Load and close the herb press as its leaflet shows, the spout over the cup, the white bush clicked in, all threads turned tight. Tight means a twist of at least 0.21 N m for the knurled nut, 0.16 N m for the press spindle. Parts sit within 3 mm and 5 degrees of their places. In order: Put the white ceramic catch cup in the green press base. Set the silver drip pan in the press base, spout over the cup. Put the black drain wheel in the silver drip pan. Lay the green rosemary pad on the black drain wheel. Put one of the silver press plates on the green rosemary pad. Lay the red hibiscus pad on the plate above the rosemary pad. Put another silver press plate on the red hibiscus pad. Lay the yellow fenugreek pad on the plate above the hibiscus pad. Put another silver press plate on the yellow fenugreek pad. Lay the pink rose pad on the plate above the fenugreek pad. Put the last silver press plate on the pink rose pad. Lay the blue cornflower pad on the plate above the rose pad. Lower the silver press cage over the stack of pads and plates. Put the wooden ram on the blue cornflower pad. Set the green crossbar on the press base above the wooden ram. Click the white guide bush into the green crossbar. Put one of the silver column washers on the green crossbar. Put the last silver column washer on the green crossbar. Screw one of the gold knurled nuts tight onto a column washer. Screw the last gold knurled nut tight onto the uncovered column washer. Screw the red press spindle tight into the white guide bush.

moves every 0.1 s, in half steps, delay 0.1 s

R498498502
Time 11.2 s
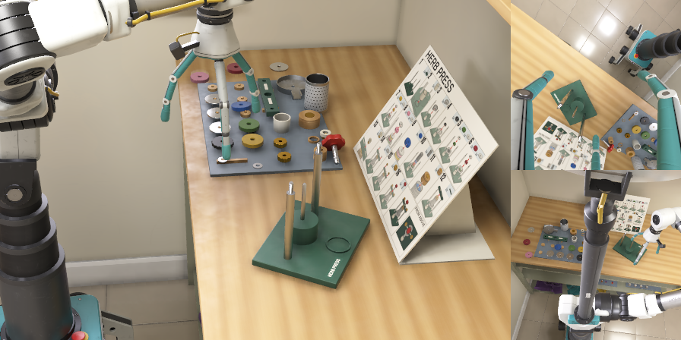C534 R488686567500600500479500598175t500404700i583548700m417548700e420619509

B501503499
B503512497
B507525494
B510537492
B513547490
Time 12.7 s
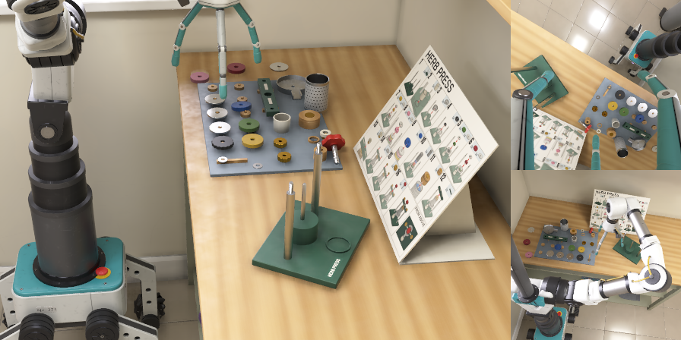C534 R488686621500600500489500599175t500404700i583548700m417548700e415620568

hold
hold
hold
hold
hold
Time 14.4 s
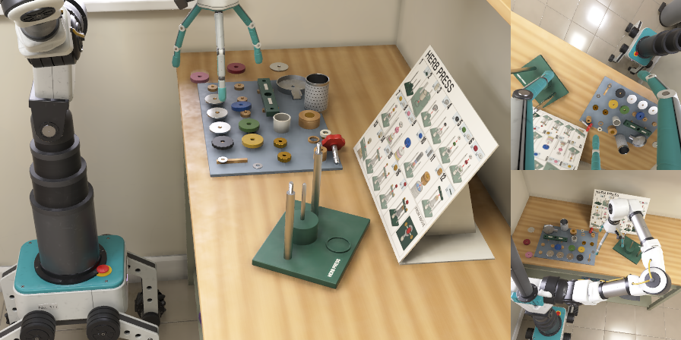C534 R488687618502600504492496600175t500404700i583548700m417548700e412624567

R500510458514508495500
R500516454516508495500
R502522456518508495500
R504530460520508495500
R507536466522506495500e496620448
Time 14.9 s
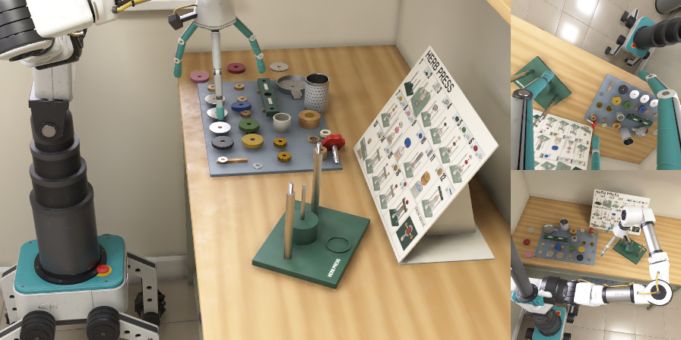C534 R489691609506599516498484599175t500404700i583548700m417548700e407639558

R513544477524504495500e508630452
R518550489524500495500e522640459
R528554503524496497500e537640470
R533556521524492497500e551640480
R540556540522488497500
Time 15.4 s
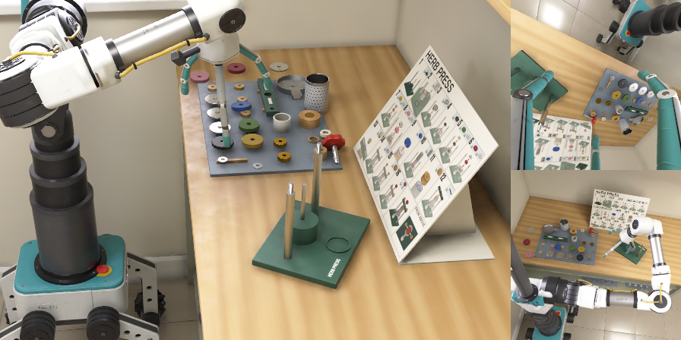C534 R493700607509594532497468595175t500404700i583548700m417548700e410661550

R547552562520484497500e586632506
R553544580518480497500e601620520
R558534600514474497500e619602535
R557524614510472496500e622582547
R555514628506468496500e630558559
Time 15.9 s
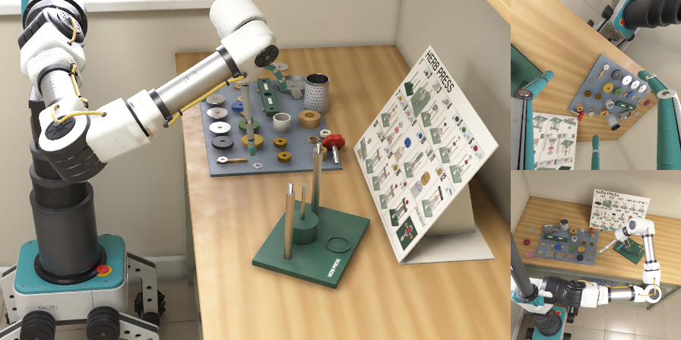C534 R503710622506589545485456588175t500404700i583548700m417548700e428687552

R550506634502468496500e629538567
R546500640496468496500e629518575
R540500640492468496500e623498581
R534502638486470495500e615480583
R529506631482472495500e603466582
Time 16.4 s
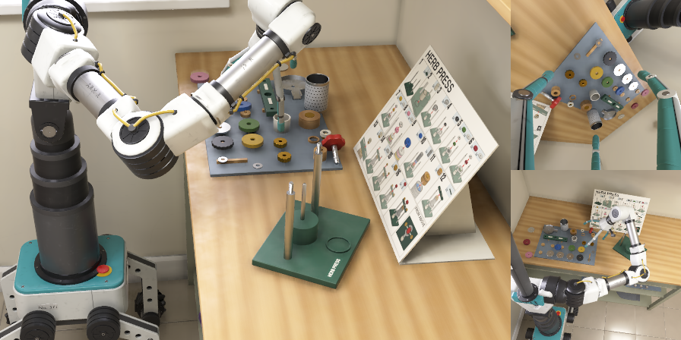C534 R514712651496590544462458582175t500404700i583548700m417548700e461694570

R525510621478476497500e593454582
R524514609474478495500e581446579
R520516595472482495500e571440579
R519516581470484493500e557436570
R517514567470486493500e547436566
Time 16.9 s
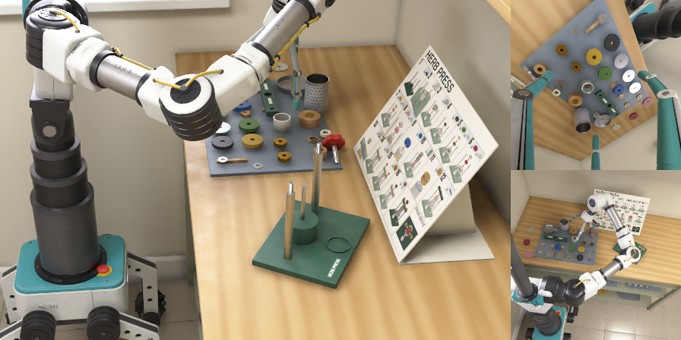C534 R518715671492596528450472582175t500404700i583548700m417548700e476686584

R516512555472488491500e539438562
R514508545474492491500e530442553
R513506535476494491500e524444549
R511504526478494491500e516452539
R511502518482496491500e513460533
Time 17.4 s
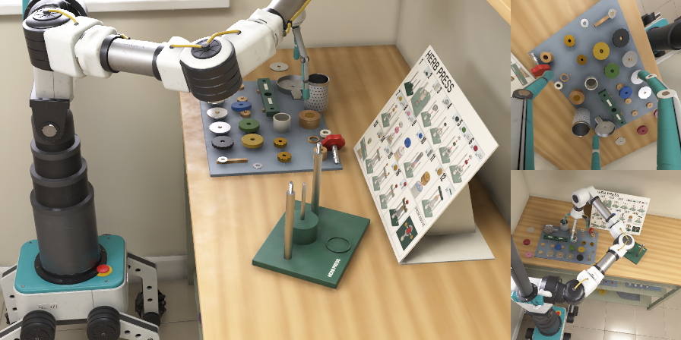C534 R522718679496600509443490581175t500404700i583548700m417548700e484673597

R509500514486496493500e509468526
R506498508490498494500
R502498506
R500498504496500498500
hold
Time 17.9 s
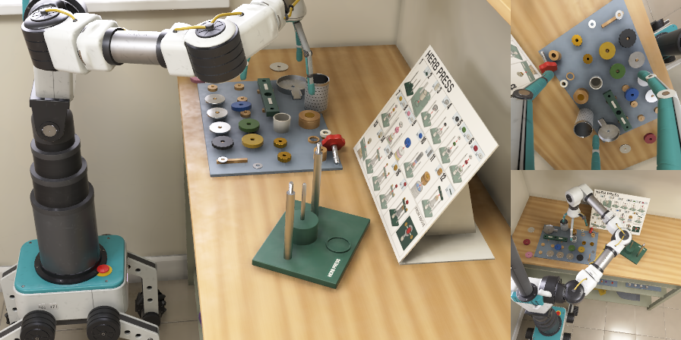C534 R524718681500600501441499581175t500404700i583548700m417548700e486666603

hold
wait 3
R496496502
R494496504
hold
R496496504
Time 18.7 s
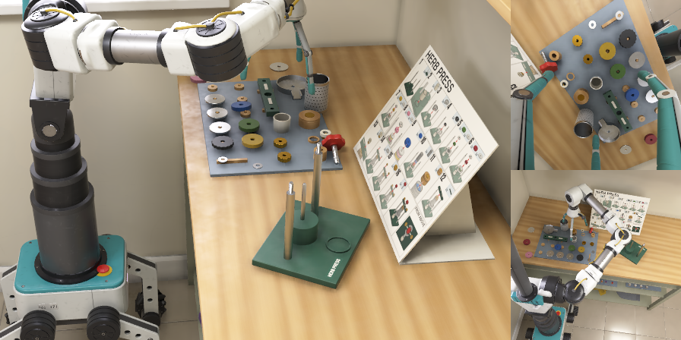C534 R524718681500600500441500581175t500404700i583548700m417548700e487666603

hold
hold
R498506504t500503500i497499500m503499500
R498516502t500509500i492496500m508496500
R498524502t500512500i490494500m510494500
R498526502t500511500i491494500m509494500
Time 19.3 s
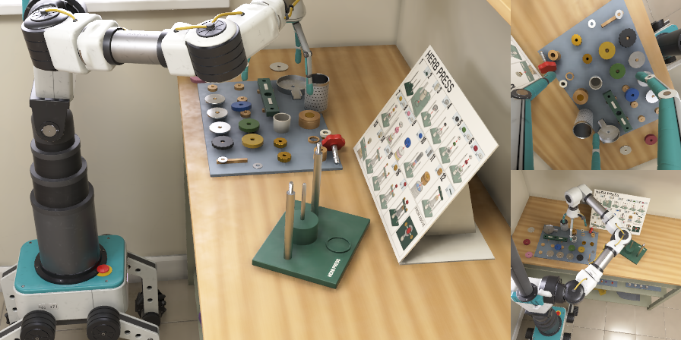C534 R524720681500600500441500581166t500411700i577545700m423545700e487666603

R496526502t500511500i491494500m509494500
R496526502t500511500i491495500m509495500
R498526502t500511500i490495500m510495500
R498526502t500511500i490495500m510495500
R498526502t500511500i490494500m510494500
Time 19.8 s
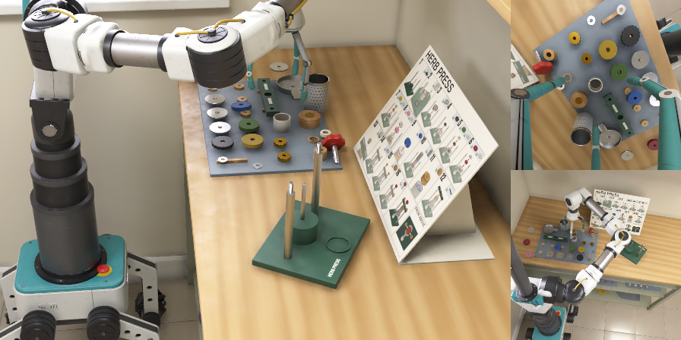C534 R524726681500600500441500581130t500429700i562536700m438536700e487669602

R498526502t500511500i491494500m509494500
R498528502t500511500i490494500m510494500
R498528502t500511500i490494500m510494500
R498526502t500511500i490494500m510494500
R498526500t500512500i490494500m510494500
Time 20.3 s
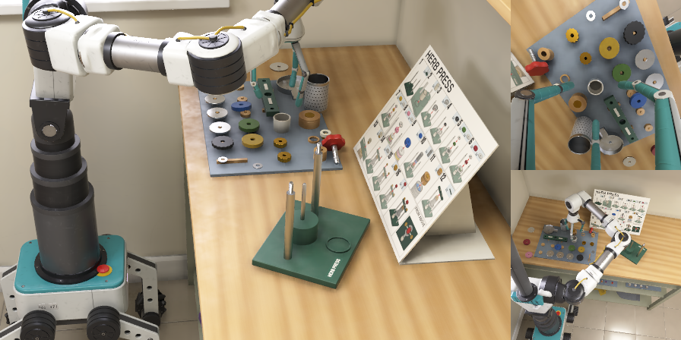C534 R524732681500600500441500581090t500449700i545526700m455526700e487673602

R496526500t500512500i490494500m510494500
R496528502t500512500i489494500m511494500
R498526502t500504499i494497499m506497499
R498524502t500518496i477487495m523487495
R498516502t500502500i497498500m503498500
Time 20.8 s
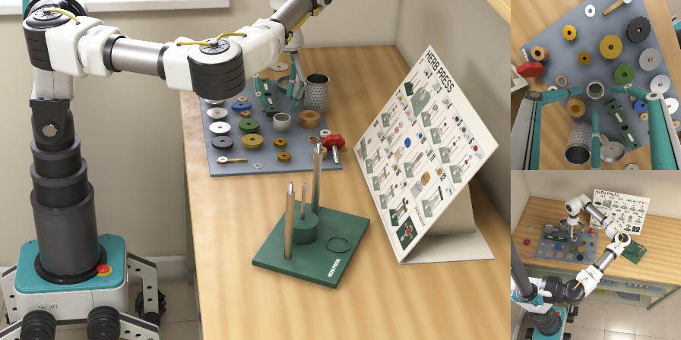C534 R524737681500600500441500581060t500463699i532518699m468518699e487675601

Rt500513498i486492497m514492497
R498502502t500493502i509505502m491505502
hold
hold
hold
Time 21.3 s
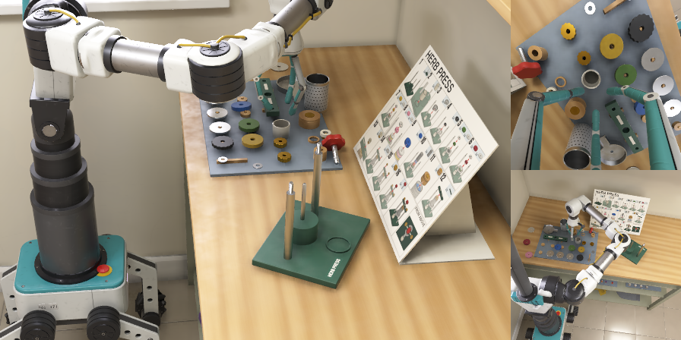C534 R524739681500600500441500581054t500466699i529516699m471517699e487676601

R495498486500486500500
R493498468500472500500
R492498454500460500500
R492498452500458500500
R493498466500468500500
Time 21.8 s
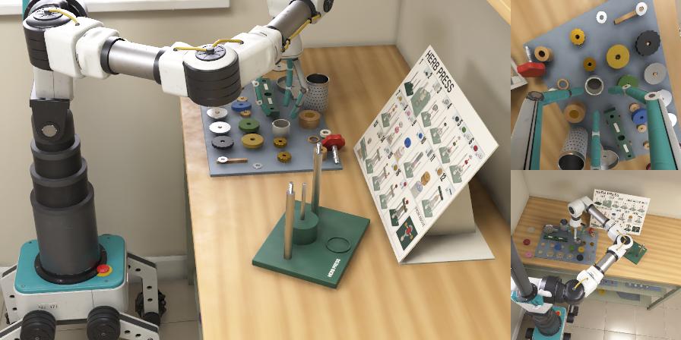C534 R523739675500600500427500569055t500466699i529517699m471517699e484677596

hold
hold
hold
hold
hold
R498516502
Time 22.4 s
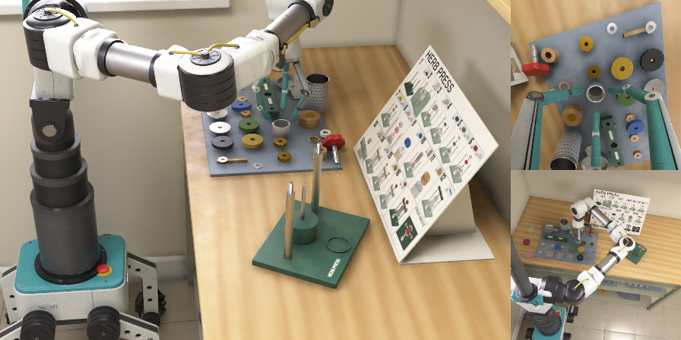C534 R523740672500600500422500563055t500466699i529517699m471517699e483677594

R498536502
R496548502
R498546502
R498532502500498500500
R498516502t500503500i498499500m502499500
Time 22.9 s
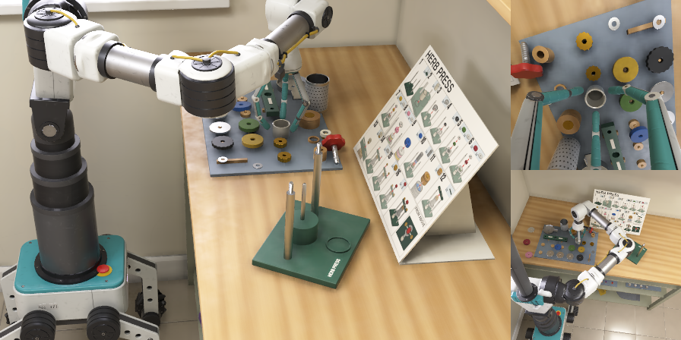C534 R523747672500600500422500563055t500466699i529517699m471517699e483680594

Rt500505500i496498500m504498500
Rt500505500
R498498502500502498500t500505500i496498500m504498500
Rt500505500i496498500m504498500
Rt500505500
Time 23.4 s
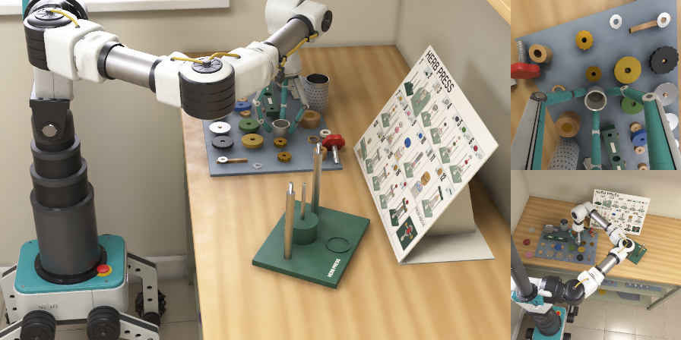C534 R523748672500600500422500562044t500473699i525514699m475514699e483681593

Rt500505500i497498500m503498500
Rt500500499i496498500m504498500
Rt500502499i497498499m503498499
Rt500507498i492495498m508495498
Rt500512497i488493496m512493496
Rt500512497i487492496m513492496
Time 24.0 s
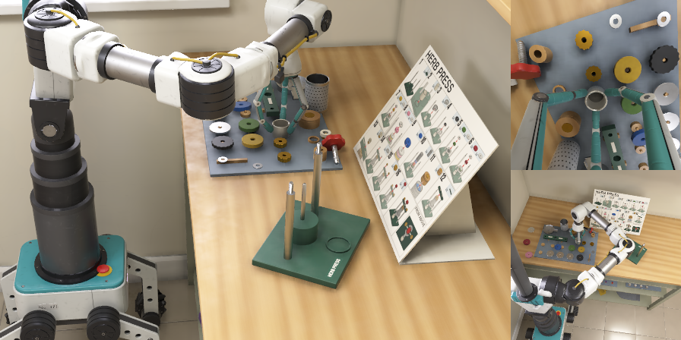C534 R523748672500600500422500563037t500476699i522513699m478513699e482681593

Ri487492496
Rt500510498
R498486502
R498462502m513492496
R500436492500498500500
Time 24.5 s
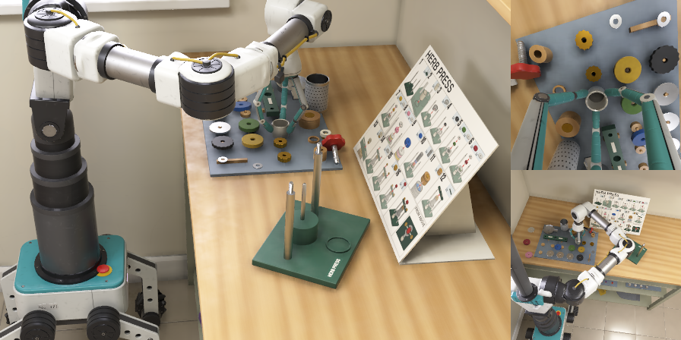C534 R523748672500600500422500563036t500477699i522513699m478513699e482681593

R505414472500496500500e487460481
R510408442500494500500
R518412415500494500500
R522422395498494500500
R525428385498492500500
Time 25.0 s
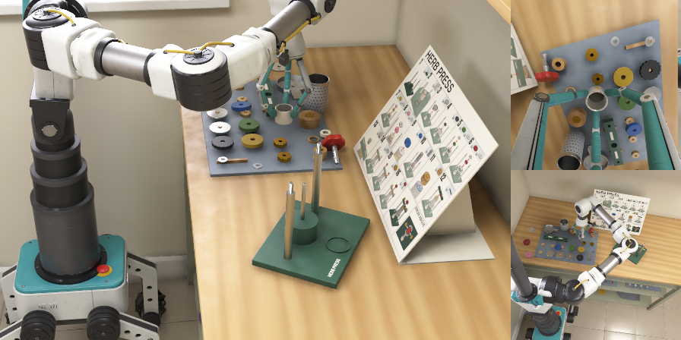C534 R525732663500600501420500560036t500477699i522513699m478513699e478673587

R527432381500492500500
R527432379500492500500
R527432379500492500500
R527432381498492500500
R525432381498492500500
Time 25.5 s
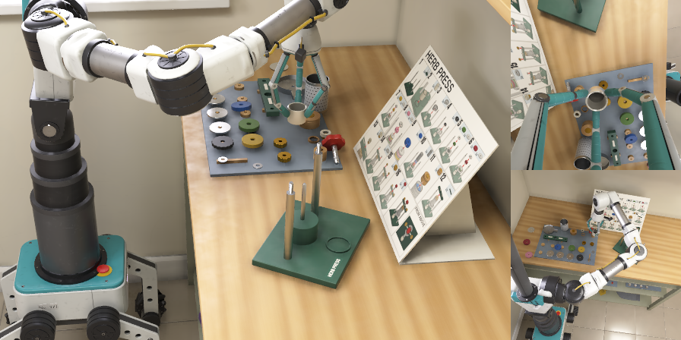C534 R531719640500600501417500556036t500477699i522513699m478513699e470670579

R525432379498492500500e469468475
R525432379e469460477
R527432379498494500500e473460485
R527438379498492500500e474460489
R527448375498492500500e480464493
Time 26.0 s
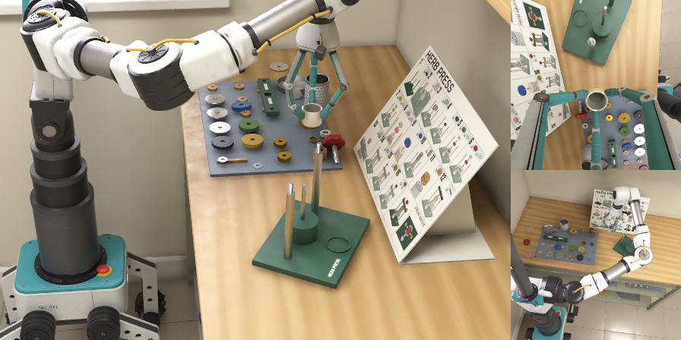C534 R536706615500600501415499552036t500477699i522513699m478513699e464664573

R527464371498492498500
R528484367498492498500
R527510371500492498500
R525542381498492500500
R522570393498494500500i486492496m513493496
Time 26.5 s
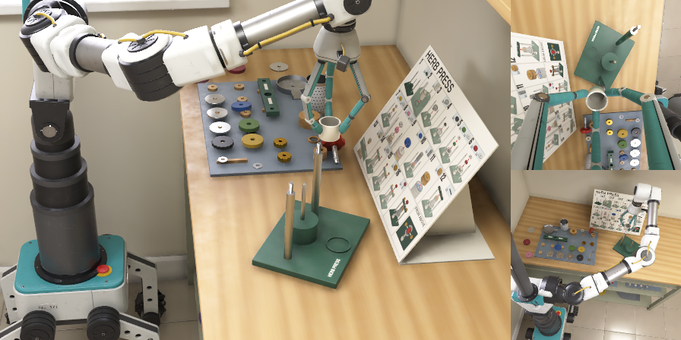C534 R543700589500600501412499547036t500477699i522513699m478513699e461659572

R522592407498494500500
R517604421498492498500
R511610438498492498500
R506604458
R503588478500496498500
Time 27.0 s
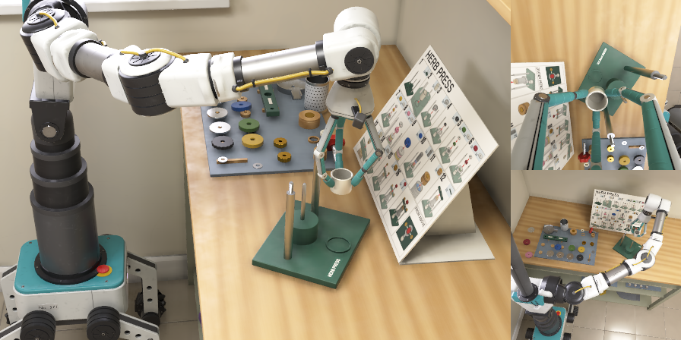C534 R547719569499600500409499542036t500477699i522513699m479513699e460666570

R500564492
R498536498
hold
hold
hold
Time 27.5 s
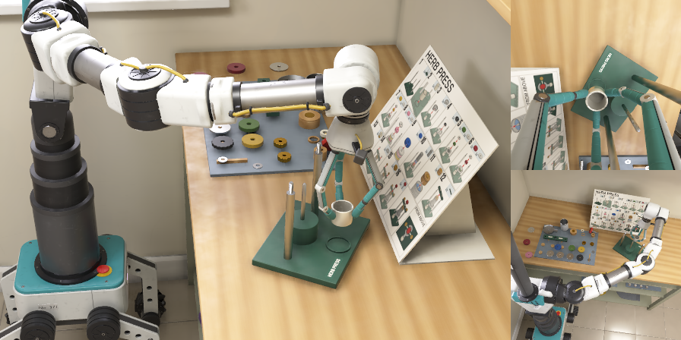C534 R548732566500600500409500541036t500477699i522513699m479513699e459672568

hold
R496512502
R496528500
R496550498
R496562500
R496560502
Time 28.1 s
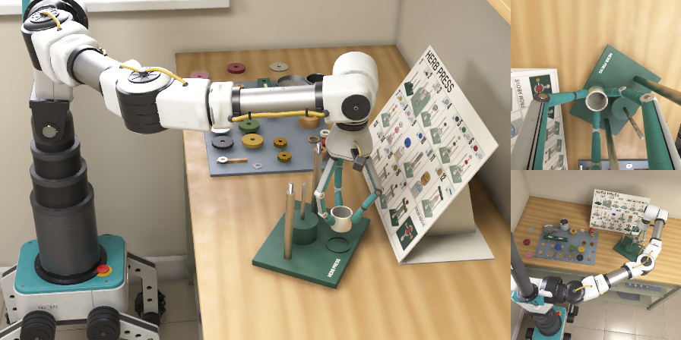C534 R548738566500600500409500541036t500477699i522513699m479513699e458674567

R496550502t500507498i489494496m510495497
R496532502t500502499i496498499m503498499
R496518502t500499500i501500500m499500500
Rt500499500i501501500m499501500
Rt500498500i502501500m499501500
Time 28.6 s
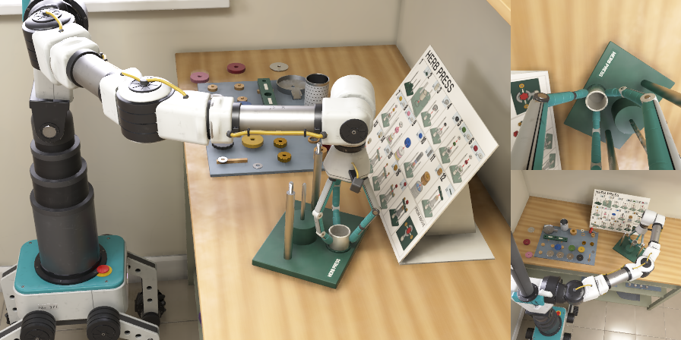C534 R548746565500600500409500541038t500476699i523514699m478514699e457677566

Rt500498500i502501500m498501500
Rt500494500i505502500m495502500
Rt500494500i503502500m496502500
Ri502501500
R498482502
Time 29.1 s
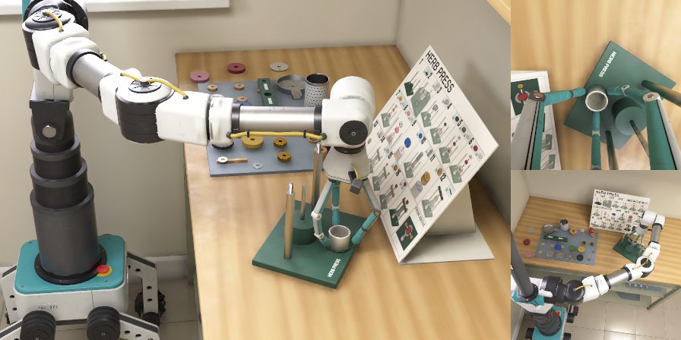C534 R548747566500600500409500541050t500469699i527516699m473516699e457677566

R498458502e506482506
R498424504i501500500
R498394504
R498372504t500499500
R496362504
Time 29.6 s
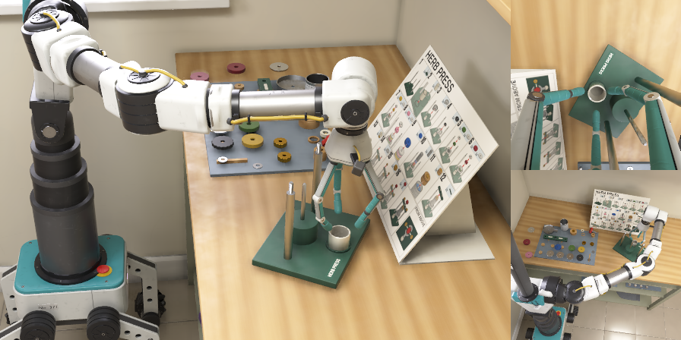C534 R548735566500600501409500541051t500468699i528516699m473516699e458673567

R495358514498498500500t500494500i505503500m494503500
R493360532498496500500t500489500i510506500m490506500
R492378560498494502500t500484500i514508500m486508500
R488408590500494502500t500483500i515509500m485508500
R487440616t500487500i511507500m488506500
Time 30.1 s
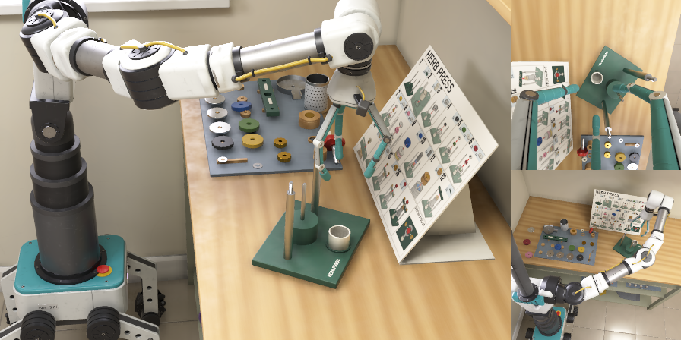C534 R547708571500600500408500538079t500453699i540523699m461523699e461663571

R484468633500494500500m493504500
R482484641i503501500e511494512
R482496643500494500500
R484500645
R484508645502494500500
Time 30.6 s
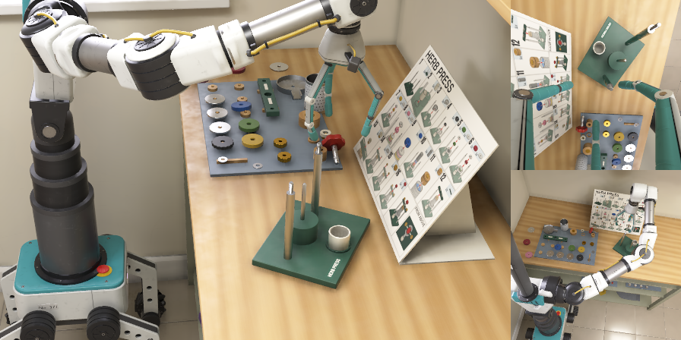C534 R545703601500600499406501535099t500444699i549528699m452528699e464659575

R484514643
R482520643502494500500
R482522641
R484524643502494502500
R484526641500494502500
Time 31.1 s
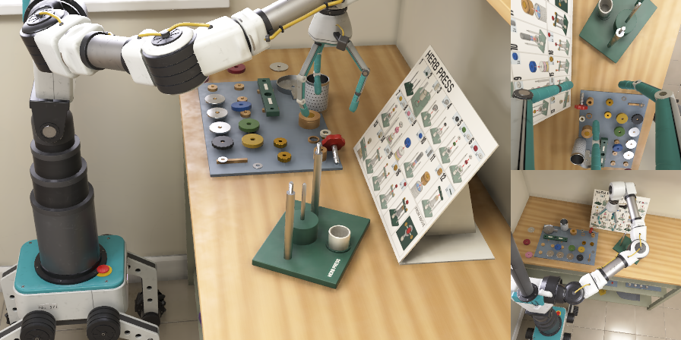C534 R542707630500600500405500532099t500444699i549528699m451528699e471660582

R484526641500494500500e546500556
R482526643500494500500e542500558
R482526641502494500500
R484526641
R484526641502496500500
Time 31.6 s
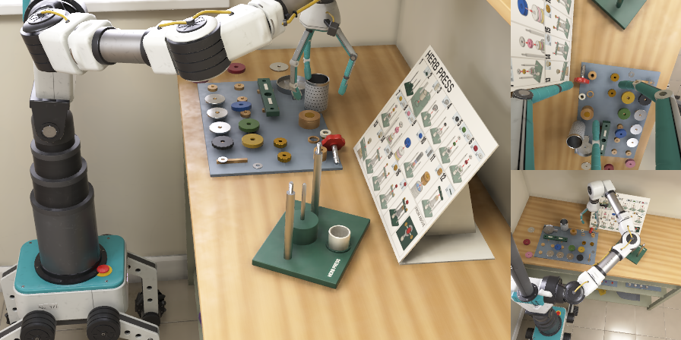C534 R540712656500600499404500528099t500444699i549528699m451528699e479660592

R484526641500494500500
R484526641500494500500
R484524641
R484526641502496498500
R482526641502494498500
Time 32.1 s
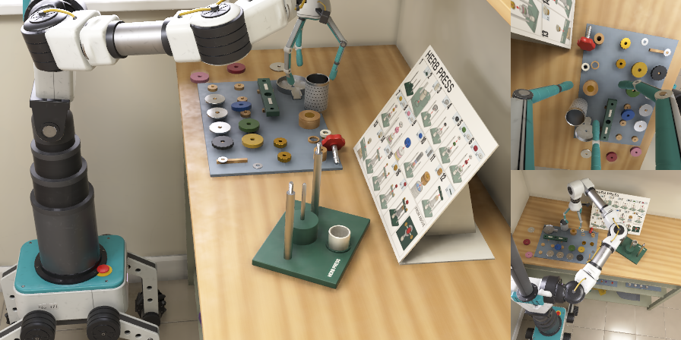C534 R538718684500600499403500525099t500444699i549528699m451528699e488661610

R484526641502494500500
R484524643500494500500
R484526643500494500500
R484530641e513508621
R484534639502496498500
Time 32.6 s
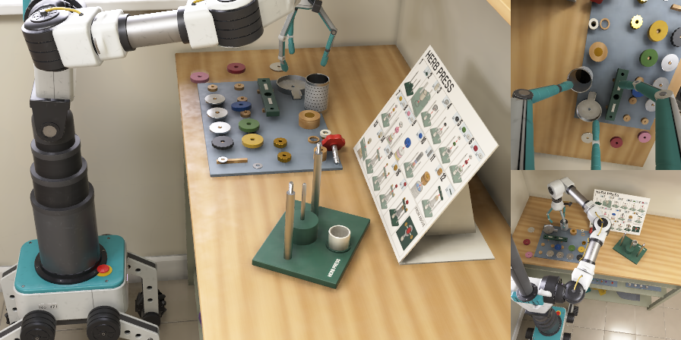C534 R535724713499600499402499521099t500444699i549528699m451528699e495663633

R485548623502494498500
R488572598
R491586566500494498500
R495582536
R495560516500496500500
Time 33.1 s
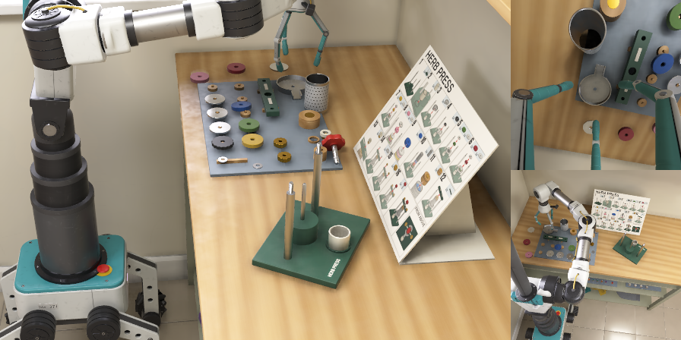C534 R533739735500600499401500517099t500444699i549528699m451528699e496669654

R496534506
hold
hold
R498498502
hold
R498500502
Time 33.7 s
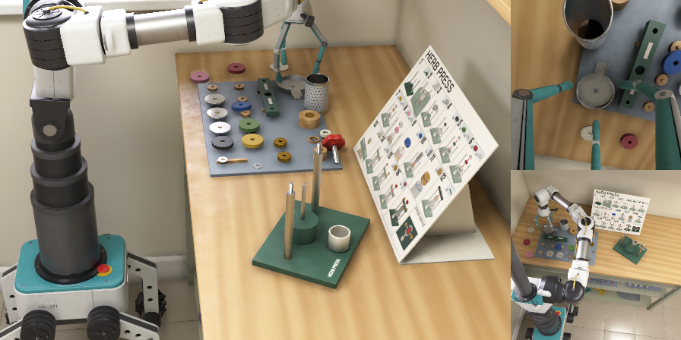C534 R533743735499600500401500516099t500444699i549528699m451528699e496672654

R498516500500502498500
R500536498500504498500
R500548496
R498548498
R498532500500500500500
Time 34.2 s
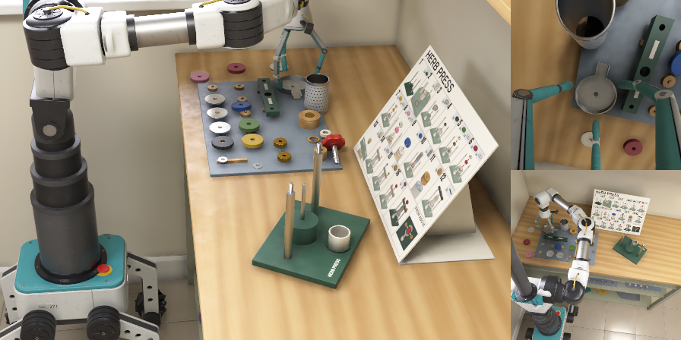C534 R533750735500600500402500518099t500444699i549528699m451528699e496675653

R498516502t500503500i497499500m503498500
Rt500506500i495498500m504497500
Rm504497500
R498498502500502500500t500505500i496497500m504497500
Rt500505500i496497500m505498500
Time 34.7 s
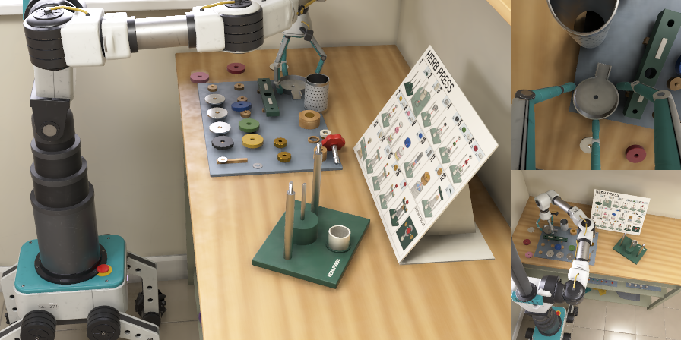C534 R533752735500600500402500517090t500449699i544526699m455525699e497676653

Rt500505500i496497500m505498500
Rt500500501i499500500m501500500
Rt500504500i494497500m505496500
Rt500509499i488493499m511493499
R498484500t500513498i484491498m515491498
R498460500
R498426498500496500500m515491498
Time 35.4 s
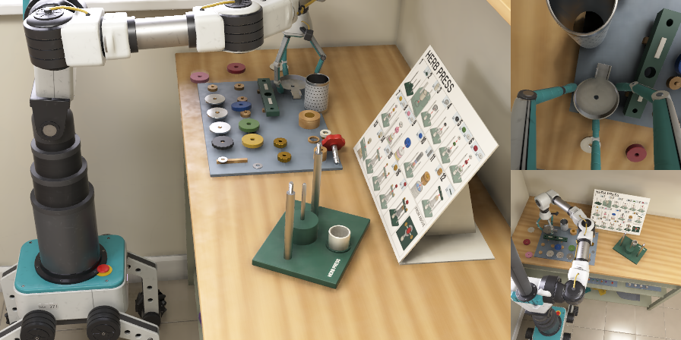C534 R533751735500600500402500518084t500453699i542525700m458524699e497676653

R496394492500492500500i485490498
R497380474500486500500t500510499
R496384444500482500500
R496404412500478500500
R495430386500476500500
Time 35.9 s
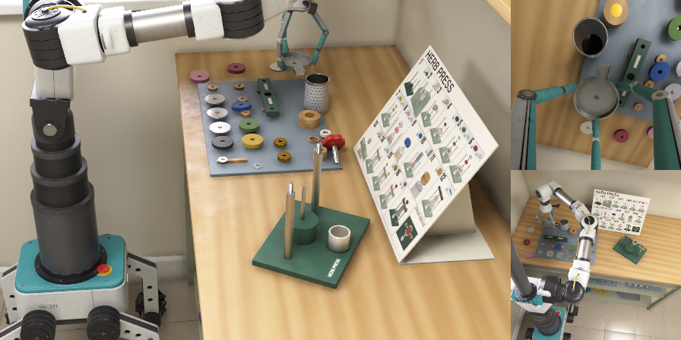C534 R533729727500600500400500509084t500453699i542525700m458524700e496665646

R495450370500476500500
R494462362498476500500
R494466362498476502500
R494466362498476502500
R494468362498476502500
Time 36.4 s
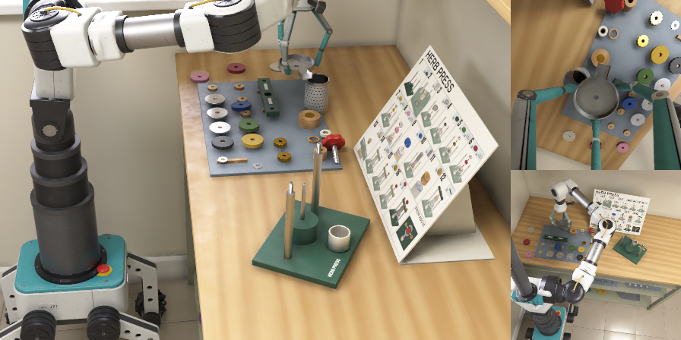C534 R533722702500600500400500493084t500452699i542525700m458524700e493662626

R494468362500476500500
R494468360500478500500
R494468360500478500500e452496396
R494466360498476500500
R494466362498476500500
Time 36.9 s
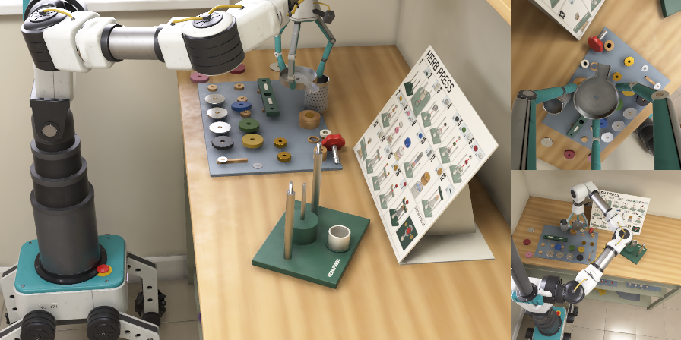C534 R532716673500600501403500477084t500452699i542525700m458524700e485662602

R494468362498476500500
R494468362498476500500
R494466362498476500500
R494466362498476502500
R496468362500476502500
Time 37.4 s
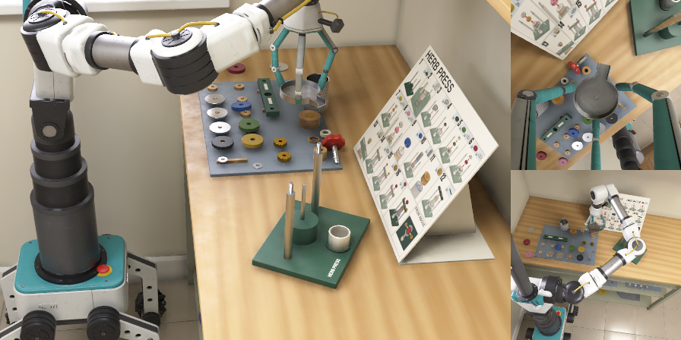C534 R531709641500600500409500459084t500452699i542525700m459524700e471662581

R496468360500478500500e441504437
R494468360500478500500e440502445
R494468360498476500500e442502450
R494474360498476500500e448506456
R496482360498476500500e450508460
